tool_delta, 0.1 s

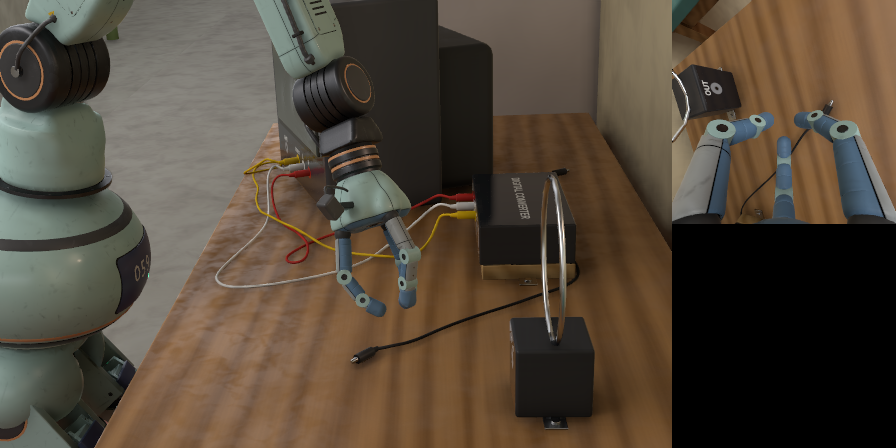R 41 489 1040, 24 87 -43, -50 49 71, 27, tips 0 -22 146, 19 11 147, -19 11 146. Base. Camera 569, -2 35 94, 100 6 0

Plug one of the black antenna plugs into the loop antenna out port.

R496501499506509516501t500500500i500500500m500500500 B500500500
